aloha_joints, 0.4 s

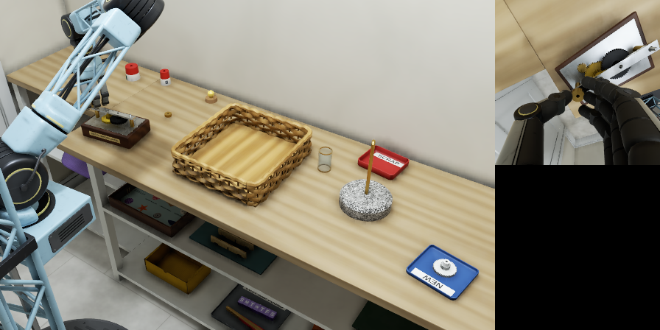R joints 17 55 67 104 -57 63 -165, 638 305 918, 0 1 -100, -55 -83 -1, 19, tips 0 -21 175, 30 15 177, 0 21 178, -30 14 177. Torso joints 468. Base. Camera -546 -991 1887, 69 40 -60, 49 -87 -2
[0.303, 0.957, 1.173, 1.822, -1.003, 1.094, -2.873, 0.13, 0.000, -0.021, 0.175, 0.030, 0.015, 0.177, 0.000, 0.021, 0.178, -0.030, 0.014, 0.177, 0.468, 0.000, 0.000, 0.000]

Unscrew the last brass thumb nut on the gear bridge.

[0.309, 0.975, 1.191, 1.821, -1.023, 1.111, -3.012, 0.15, 0.000, -0.022, 0.175, 0.030, 0.017, 0.177, 0.000, 0.023, 0.178, -0.030, 0.016, 0.177, 0.468, 0.000, 0.000, 0.000]
